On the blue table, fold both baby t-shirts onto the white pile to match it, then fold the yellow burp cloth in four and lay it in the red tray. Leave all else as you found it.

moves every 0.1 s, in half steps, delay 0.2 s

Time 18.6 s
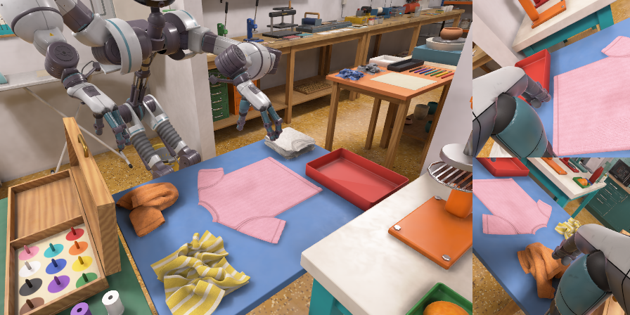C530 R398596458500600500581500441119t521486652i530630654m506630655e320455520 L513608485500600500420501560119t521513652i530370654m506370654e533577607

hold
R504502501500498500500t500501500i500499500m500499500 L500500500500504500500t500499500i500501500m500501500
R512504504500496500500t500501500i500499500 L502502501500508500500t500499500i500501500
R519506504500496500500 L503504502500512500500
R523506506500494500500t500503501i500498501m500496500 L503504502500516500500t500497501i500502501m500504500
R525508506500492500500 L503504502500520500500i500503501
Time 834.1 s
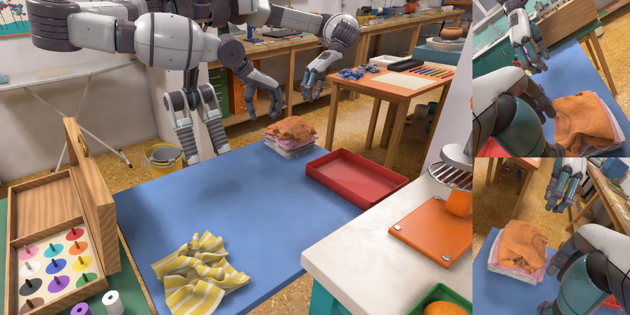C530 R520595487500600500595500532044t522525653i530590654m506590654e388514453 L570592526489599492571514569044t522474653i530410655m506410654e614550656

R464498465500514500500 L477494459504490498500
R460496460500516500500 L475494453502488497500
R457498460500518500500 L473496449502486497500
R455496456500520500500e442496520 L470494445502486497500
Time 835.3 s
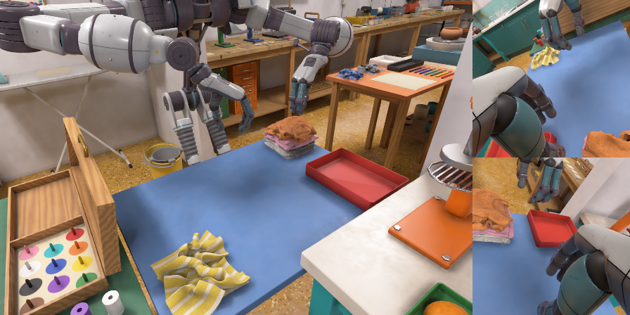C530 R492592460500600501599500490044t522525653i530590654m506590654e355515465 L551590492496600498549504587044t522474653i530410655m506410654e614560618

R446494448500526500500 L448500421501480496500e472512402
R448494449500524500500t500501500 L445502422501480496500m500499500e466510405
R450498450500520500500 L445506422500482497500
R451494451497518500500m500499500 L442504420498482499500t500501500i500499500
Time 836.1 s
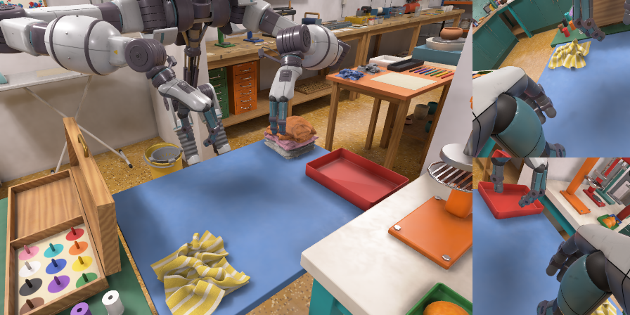C530 R470590438500600501590500457043t522526653i530590654m506590654e337518477 L528591458499600501522499598045t522475653i530409655m506409655e600565577

R457496457499520502500 L436518421498482499500t500501500
R458496458499518502500 L437522423498482499500t500501500m500499500
R460496460498518499500e484496516 L438526425498482499500
R459496461498518499500t500502500 L440528426498482499500t500501500i500499500
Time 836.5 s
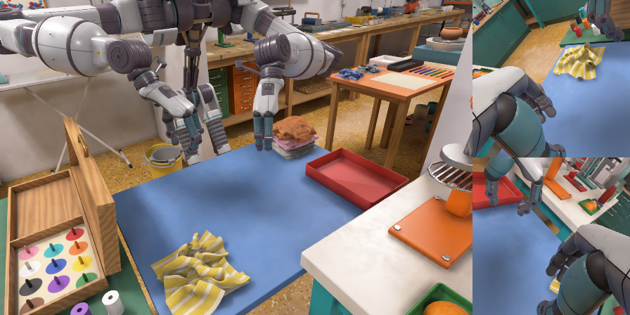C530 R461589428500600501583500445042t522526653i530589654m506590654e332519482 L514595441499600501508499600047t521476653i530408655m506408655e587567558

R459494461500518500500t500506499i500498500m500499500 L443526428498482499500e429502438
R460498462499518502500t500501500i500501500m501500500 L445528429498482499500t500501500e428502442
R463494462499518502500i500500501m500499500 L449528430497484498500e428500446
R465492463500516500500 L451530434498484499500t500501500m500499500e427500451
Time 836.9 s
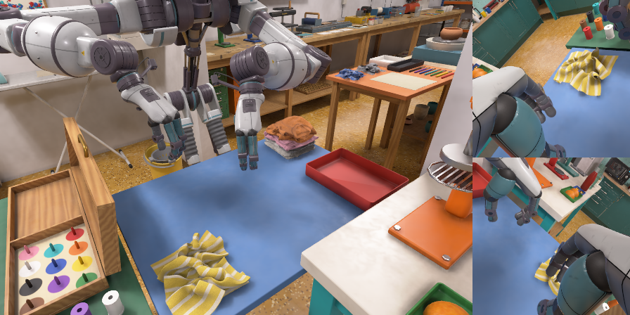C530 R452588420500600501575500434038t522529653i530588654m506589654e328519485 L502600425499600501495499600049t521476653i530407655m506407655e571568544

R464490465500514500500i500499500 L455530439498484499500e431494456
R464488467499512502500 L458532441498486499500e441474456
R466484469497510500500 L460534442498486499500e451452455
R468484470500510500500t500501500m500499500 L465540446497486500500t500501500i500499500e452448457
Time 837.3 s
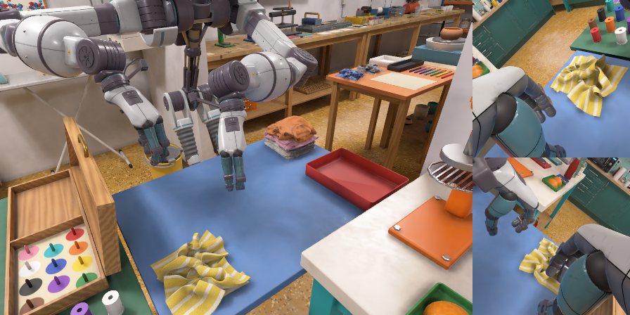C530 R444587412500600501567500426040t522528653i530588655m506588654e326519487 L492606411499600501483499598050t521477653i530407655m506406655e555567532

R469482471500510500500 L467542450497488500500e450452460
R472480473500510500500 L472540453497488500500e445456464
R475482477500508500500 L475540455498488499500e438476471
R477480477500508500500i500499500 L477538459498490499500e433496477
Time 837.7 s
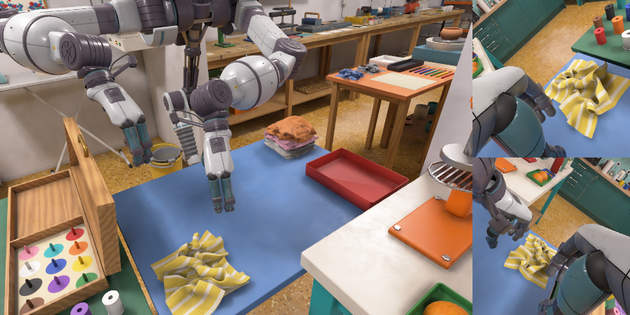C530 R437583405500600500562500421039t522529653i530588655m506588654e324519489 L484614400500600501473499596051t521478653i530406655m506406655e543557522

R478482479499508502500 L478538465498492499500e433508484
R481482482499506502500 L483534468497492500500e438508488
R483486486500504500500 L485530472499492502500
R488492489500504500500 L488524482
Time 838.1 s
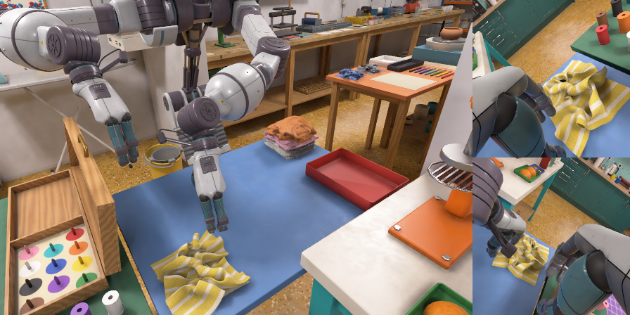C530 R432579401500600500557500418038t522529653i530587654m506588654e324519490 L479622391500600501466500594051t521478653i530406655m506406655e529554517

L494512491498498499500
R500498500
L502502501
hold
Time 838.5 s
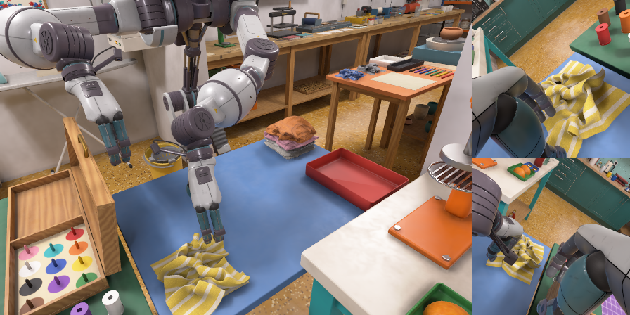C530 R430577399500600501555500417038t522529653i530587654m506588654e323519491 L477626387500600500463500593051t521478653i530406655m506406655e519555515

hold
R498502499
hold
hold
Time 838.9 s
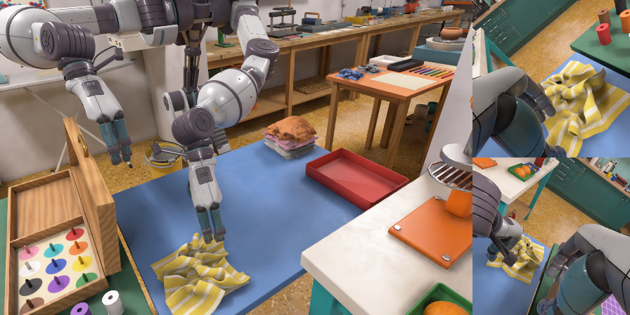C530 R430577399500600500555500417038t522529653i530587654m506588654e323519491 L477626388500600500463500593051t521478653i530406655m506406655e519555515

R500500500 L500500500
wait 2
L501508498500498500500m500499500
L504516498500496500500
L505522496500494500500
L508524496500494500500t500501500i500499500
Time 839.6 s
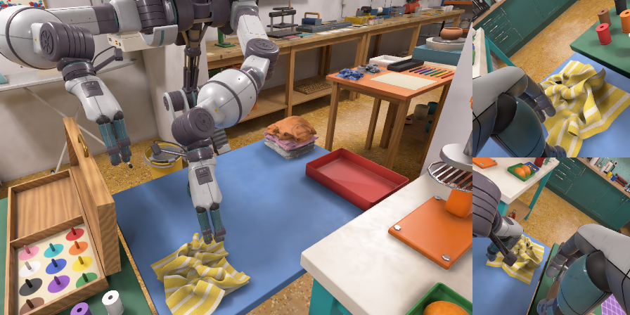C530 R430577399500600500555500417038t522529653i530587654m506588654e323519491 L477626388500600500463500593051t521478653i530406655m506406655e519555515

L508526496500494500500
L510526497501494498500
L507522497501494498500
L504518498500494500500
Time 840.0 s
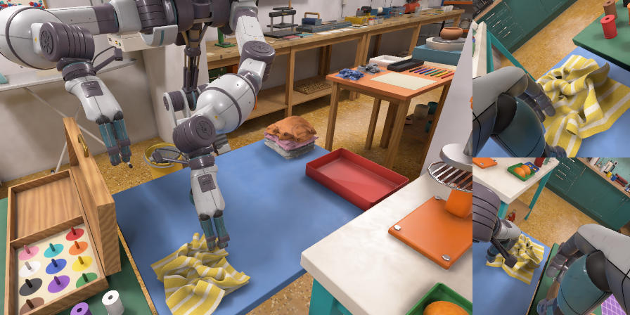C530 R430577399500600500555500417038t522529653i530587654m506588654e323519491 L479631387499600500459500591052t521478653i530406655m506405655e515557515

L503512500
hold
hold
hold
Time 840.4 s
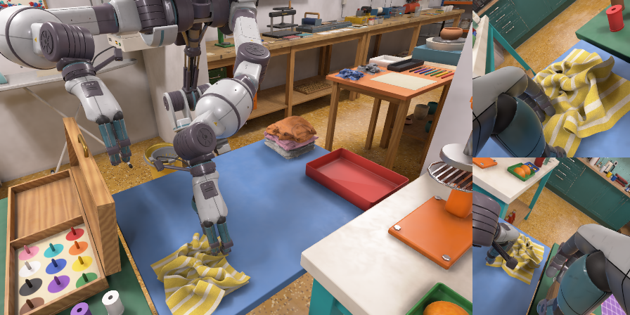C530 R430577399500600500555500417038t522529653i530587654m506588654e323519491 L479635386499600501455499590053t521479653i530405655m506405655e511559515

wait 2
L501502498
L501504498
L500504500
L499504502
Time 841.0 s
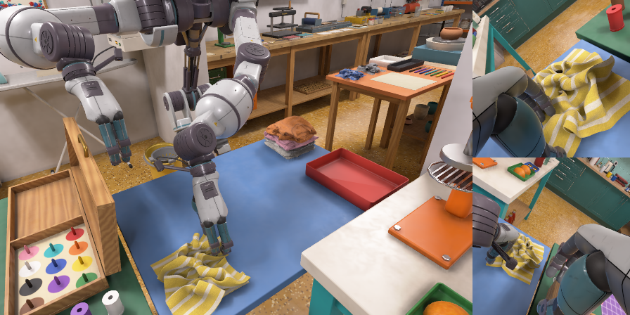C530 R430577399500600500555500417038t522529653i530587654m506588654e323519491 L480636386500600501455499589053t521479653i530405655m506405655e511559515

L499506502
L500506500
L498504499
L500506500
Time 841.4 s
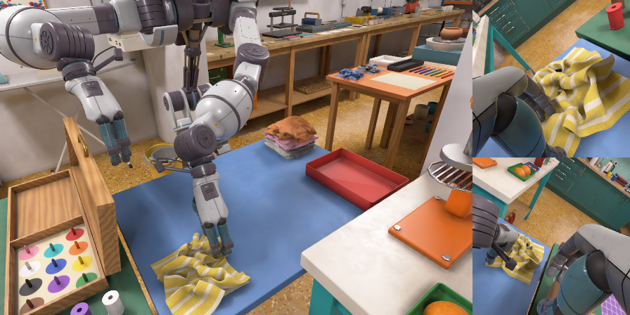C530 R430577399500600500555500417038t522529653i530587654m506588654e323519491 L480637386500600501455499589053t521479653i530405655m506405655e511559516

Lm500499500
hold
hold
hold
Li500499500
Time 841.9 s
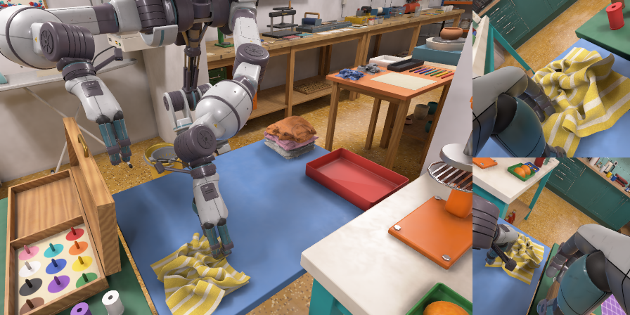C530 R430577399500600500555500417038t522529653i530587654m506588654e323519491 L480637386500600500455500590053t521479653i530405655m506405654e510559516

hold
hold
hold
Lm500498500
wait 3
L500506500t500499500
Lt501492499i500504500m500502500
L499504502t501485498i500509499m500504500
Lt501480496i500513498m500506499
L499506502t502477494i500517496m500509498
Lt501487497i500511498
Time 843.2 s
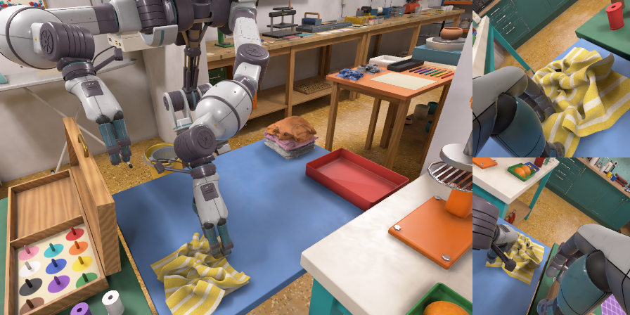C530 R430577399500600500555500417038t522529653i530587654m506588654e323519491 L480637386500600500455500590039t522469652i530410654m506407654e511559516

Lt500499500i500503500m500504500
Lt499507503i500497502m500502501
L500504500t499508503i500496502m500501502
Lt499507503
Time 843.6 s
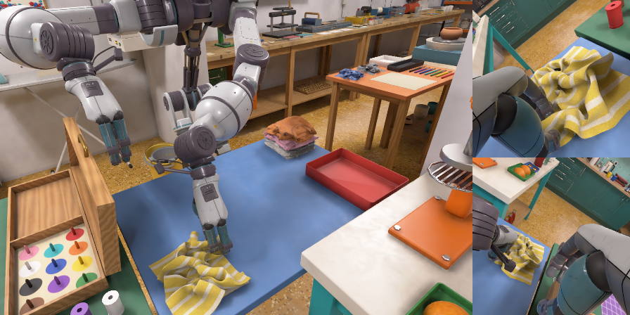C530 R430577399500600500555500417038t522529653i530587654m506588654e323519491 L479637387500600500455500590015t523454649i530422652m506415652e511560516

R500502500 Li500498501
hold
Lt500502501i500498501
L499506502t500505501i500496501m500498501
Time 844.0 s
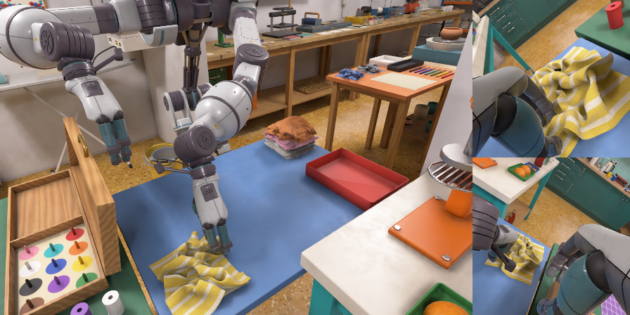C530 R430577399500600500555500417038t522529653i530587654m506588654e323519491 L479637387500600500455500590024t522462652i530419654m506415653e510560516

Lt500509501i500493501m500496501
Lt500510501i500492501m500496501
L500506500t500509501i500492501m500496501
Lt500507500m500496501
Li500495500
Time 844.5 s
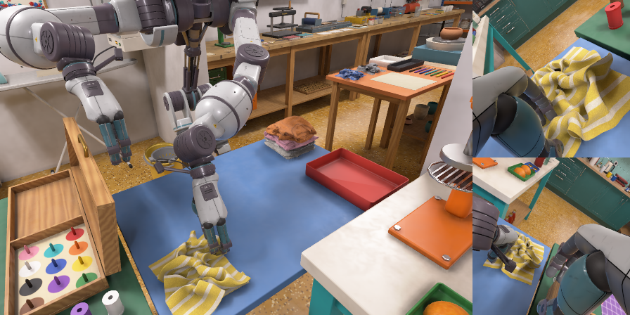C530 R430577399500600500555500417038t522529653i530587654m506588654e323519491 L479637387500600500455500590034t521469653i530415654m506413654e511560516

L503506500i500495500m500497501
Lt500497500i500499500m500499501
L502504501t501488498i500507499m500502499
Lt502478496i500515498m500506499
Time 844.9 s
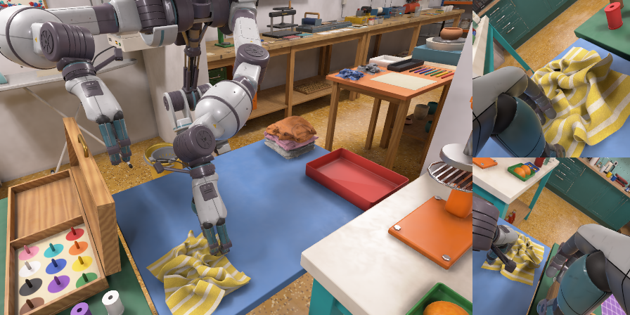C530 R430577399500600500555500417038t522529653i530587654m506588654e323519491 L479637387500600500456500590044t521476653i530410654m506412654e511560516

L502506501t502470492i500520495m500509497
Lt502473492i500518495m500510498
L499504502500500500500t501486496i500510497
Lt500499501i500503501m500503501
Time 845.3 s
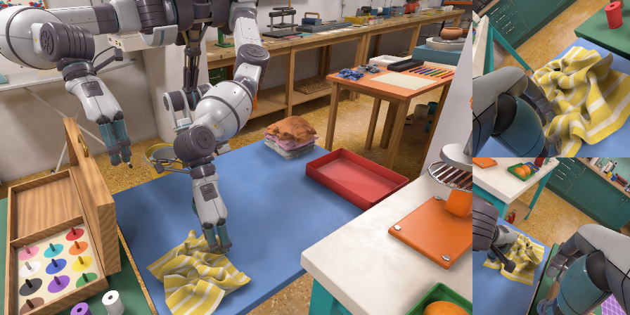C530 R430577399500600500555500417038t522529653i530587654m506588654e323519491 L479637387500600500455500590014t523455650i530424652m506417653e511560516

Lt499504502i500501501
L500504500t499506503i500500501m500500502
Lt499506503i500499501
L500506500t499506502i500498501
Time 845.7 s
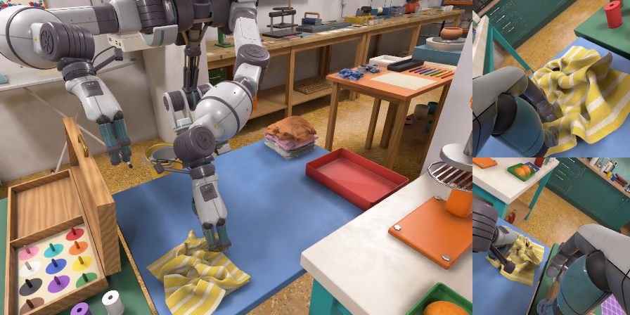C530 R430577399500600500555500417038t522529653i530587654m506588654e323519491 L479638387500600500456500590002t523449649i530428652m506423652e511560516

hold
Lt500504501i500497501m500499501
L500506503t500507501i500494501m500497501
Lt500510502i500491502m500494502
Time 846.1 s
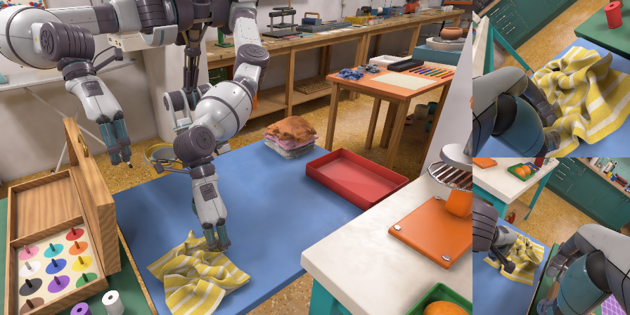C530 R430577399500600500555500417038t522529653i530587654m506588654e323519491 L479637387500600500456500590009t522455651i530428653m506424653e511560516

Lt500510501i500491501
Lt500509501i500492501m500494501
L501506498t500507501i500493501m500495501
Lt500505501i500494501m500495501
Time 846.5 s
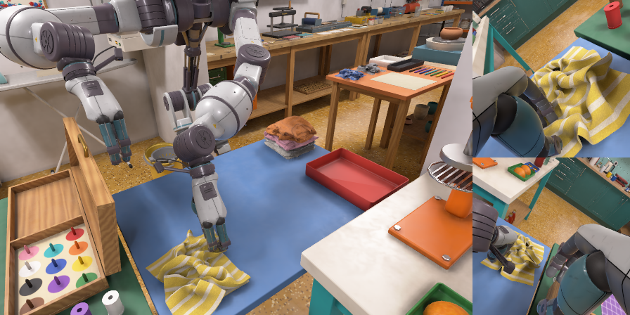C530 R430577399500600500555500417038t522529653i530587654m506588654e323519491 L479637387500600500456500590022t522464653i530421654m506420654e512560516

Lt500504501m500496502
L502506501t500498500i500501501m500501501
Lt501489498i500505499m500502500
L502506501t502479495i500512497m500505498
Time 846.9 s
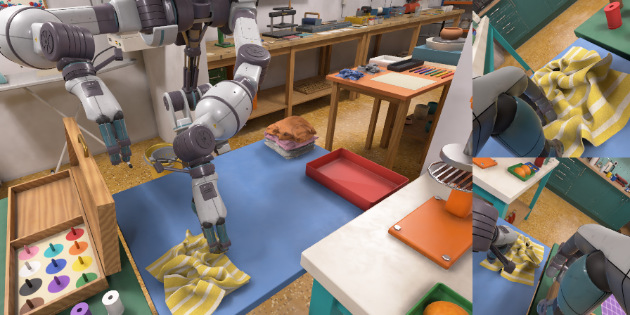C530 R430577399500600500555500417038t522529653i530587654m506588654e323519491 L479637387500600500456500590031t521468653i530416654m506417654e511560516

Lt502473492i500516495m500508497
L499504502t503474490i500517494m500509497
L499502502t502483493i500511496
L499502502t501489496i500509498m500504500
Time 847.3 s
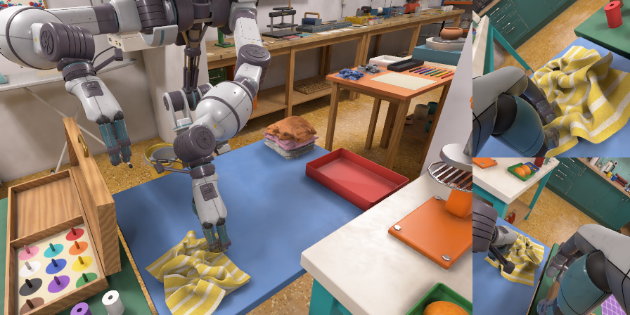C530 R430577399500600500555500417038t522529653i530587654m506588654e323519491 L479638387500600500455500590002t523448649i530428652m506423652e512560516

L500504500t500494498i500506499m500501501
Lt500498500i500504500m500500501
L500506500t499501501i500502500m500499501
Lt499503502i500500501
Lt499504502i500499501m500499502
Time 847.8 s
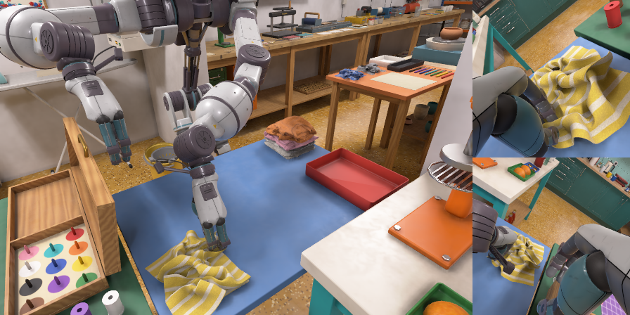C530 R430577399500600500555500417038t522529653i530587654m506588654e323519491 L479638388500600500455500590000t523448649i530428652m506427652e512560516

L499506502
Lt499505501i500497501m500498501
L499506502t499507502i500497502m500499502
hold
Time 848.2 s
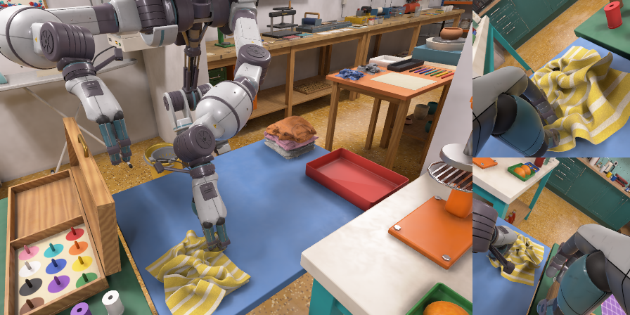C530 R430577399500600500555500417038t522529653i530587654m506588654e323519491 L479637388500600500455500590004t522452651i530428653m506427653e512560516

L499506502t500501501i500500501m500501501
Lt501491498i500503499m500502499
L500506503t502483495i500509497m500505498
Lt502484495i500509497
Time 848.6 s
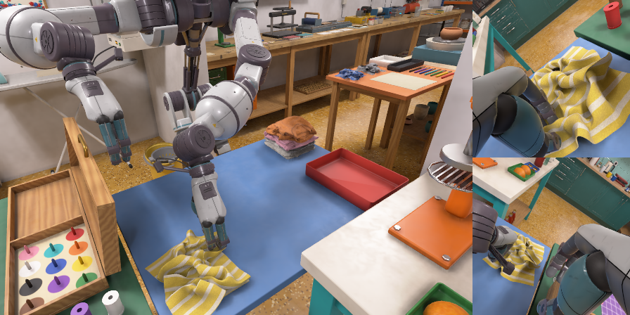C530 R430577399500600500555500417038t522529653i530587654m506588654e323519491 L479637388500600500456500590010t521458653i530428654m506426654e512560516

Lt502482493i500512496m500506498
Lt502481492i499513495
Lt503473488i499518492m501507497
L497506500t504472487i499520491m501507497
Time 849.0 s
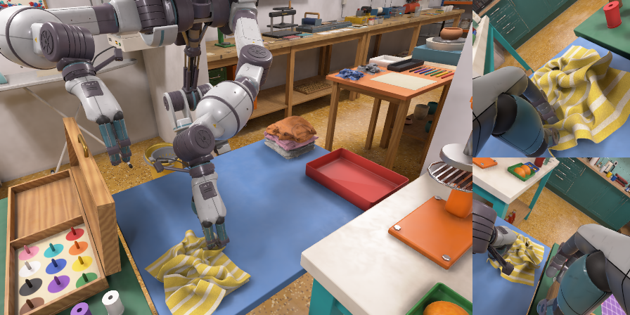C530 R430577399500600500555500417038t522529653i530587654m506588654e323519491 L479637388500600500455500590000t522449651i530431654m506431653e513561516

hold
Lt504471486
Li498521491
hold
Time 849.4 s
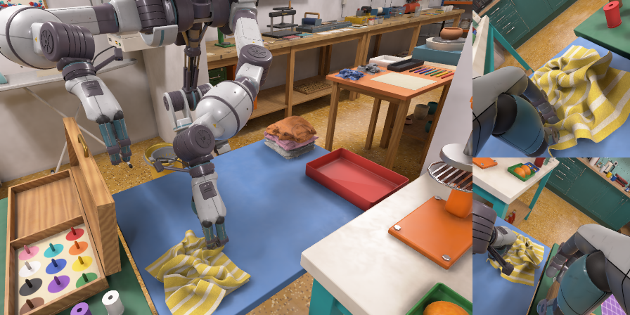C530 R430577399500600500555500417038t522529653i530587654m506588654e323519491 L479637388500600500455500589000t523449651i531431654m506434651e513561516

hold
L499504502
Lm500505498
hold
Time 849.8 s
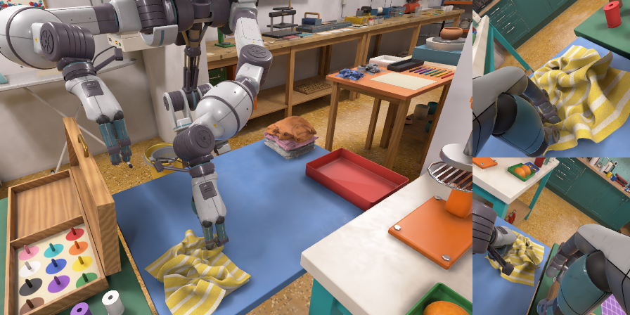C530 R430577399500600500555500417038t522529653i530587654m506588654e323519491 L479637388500600500455500589000t523448651i533431654m506435651e513561516

L498504499
Lt503471486
hold
hold
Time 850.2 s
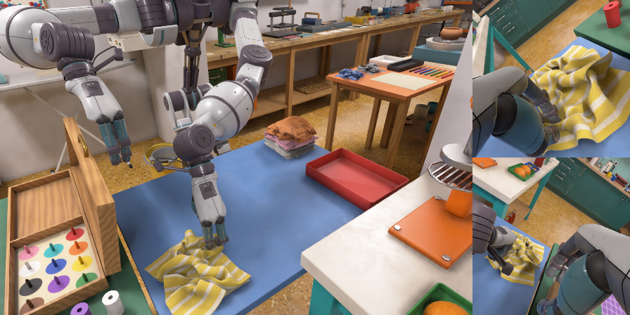C530 R430577399500600500555500417038t522529653i530587654m506588654e323519491 L479637388500600500455500589000t523448651i533431654m506435651e514561516

L502496504
L505490511
L510484514
L512482518
L512482521
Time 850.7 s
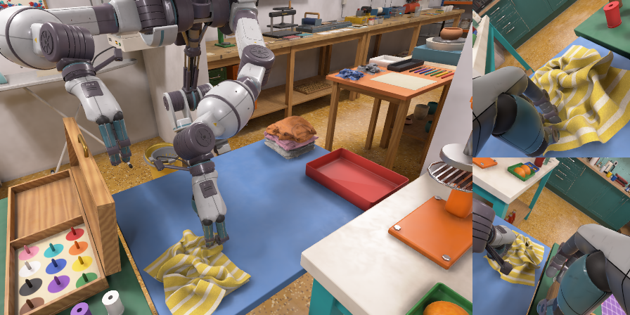C530 R430577399500600500555500417038t522529653i530587654m506588654e323519491 L479636389500600500455500590000t523448651i533431654m506435652e516561517

L514484525
L518488527500502500500
L522490531
L525490535502504501500
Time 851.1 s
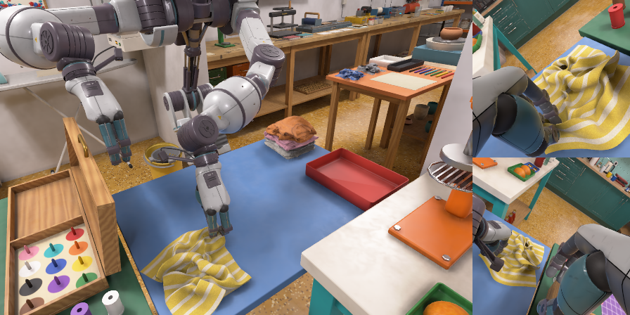C530 R430577399500600500555500417038t522529653i530587654m506588654e323519491 L481633393500600500455500590000t523448651i533431654m506435652e526561519

L525490537e561498518
L528492540502504501500e559496520
L527492541e557500523
L528492540502504501500e556502525
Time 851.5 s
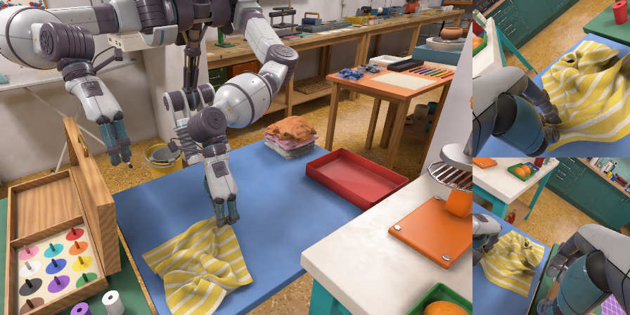C530 R430577399500600500555500417038t522529653i530587654m506588654e323519491 L486630401500600499457501591000t523448651i533431654m506435652e538562523

L527496541e553504525
L528496540e550502526
L528496540503502500500
L530498538
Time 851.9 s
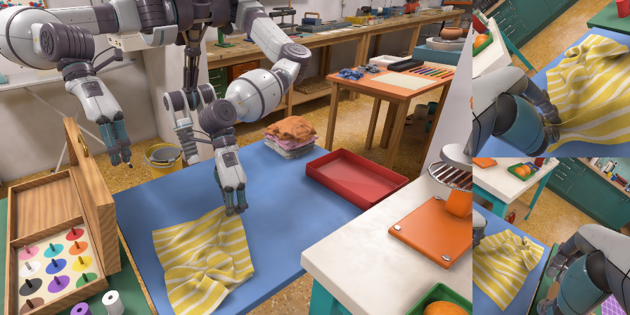C530 R430577399500600500555500417038t522529653i530587654m506588654e323519491 L492629410500600499460501592000t523448651i533431654m506435652e551562528

L526498536502502501500
L525498535502502501500
L525498535500502500500
L523500533500502500500e537496524
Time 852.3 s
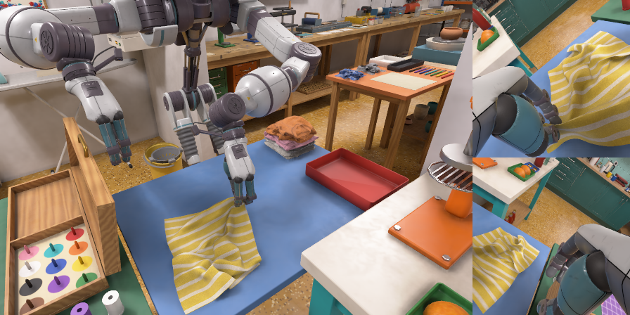C530 R430577399500600500555500417038t522529653i530587654m506588654e323519491 L498628418500600500461500592000t523448651i533431654m506435652e560563534

L521502532
L520498527502502501500
L518500523
L513500519
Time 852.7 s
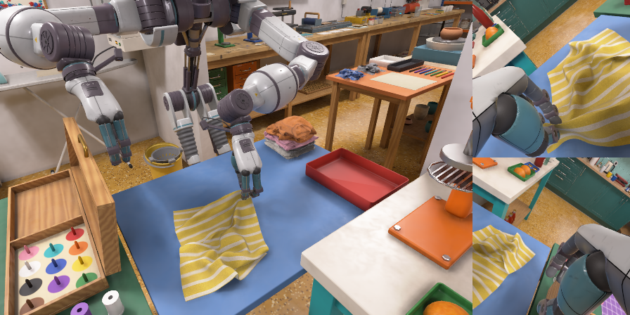C530 R430577399500600500555500417038t522529653i530587654m506588654e323519491 L503628426500600499462501593000t523448651i533431654m506435652e568563539

L513500516
L507500510
hold
L500500500501502498500
